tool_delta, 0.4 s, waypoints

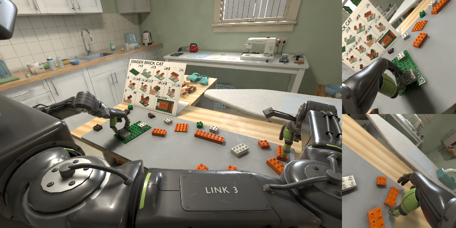R 394 430 464, 1 100 2, 48 -2 88, 77, tips 15 1 125, 24 93 125, 6 93 125, -10 41 66, -21 40 59. L -259 449 635, 1 100 4, -65 3 -76, 25, tips 15 -26 124, 23 -66 125, 6 -66 125, -10 -43 56, -22 -42 51. Base. Camera 490, -3 51 86, 100 6 0

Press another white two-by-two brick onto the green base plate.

R500499500500500500499t500500500i500500500m500500500l500500500 L501501505500500500485t506463484i498520493m500518493r500500500l500500500 B500500500
